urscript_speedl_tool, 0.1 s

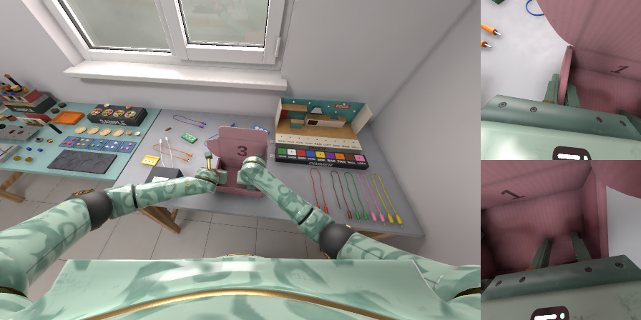R 47 636 326, 3 96 27, 99 0 -11, 40. L -104 627 388, 5 74 67, 99 5 -14, 11. Base. Head 0 54. Camera 653, 0 81 58, 100 0 0

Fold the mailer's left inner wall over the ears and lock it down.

speedl(in_tool([0.000, 0.000, 0.000, 0.00, 0.00, 0.00]), a=5) # right
rq_move(162) # right
speedl(in_tool([0.002, -0.006, 0.000, 0.19, 0.07, 0.18]), a=5) # left
rq_move(232) # left
set_base([0.000, 0.000, 0.00])
set_head([0.00, 0.00])
